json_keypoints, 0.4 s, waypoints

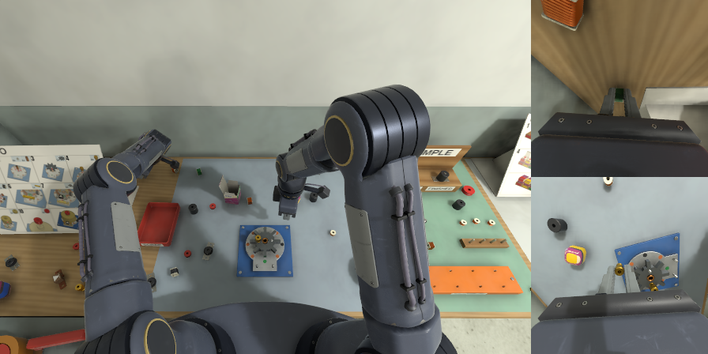R 441 -66 907, 0 0 -100, -98 17 0, 17. L 665 481 820, 8 56 -82, -99 15 0, 16. Base. Head 0 52. Camera 49 2 1591, 61 0 -79, 0 -100 0
{"right": {"points": [441.8, -65.5, 1027.1, 459.6, -68.8, 907.1, 423.4, -62.4, 907.1]}, "left": {"points": [654.8, 412.9, 919.0, 647.2, 483.4, 820.5, 682.9, 477.9, 820.5]}, "base": [0.0, 0.0, 0.000], "head": [0.001, 0.908]}

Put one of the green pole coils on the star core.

{"right": {"points": [441.9, -65.5, 1027.1, 455.6, -68.1, 907.1, 427.6, -63.2, 907.2]}, "left": {"points": [642.3, 354.0, 981.1, 638.4, 423.9, 882.6, 666.6, 419.5, 882.5]}}
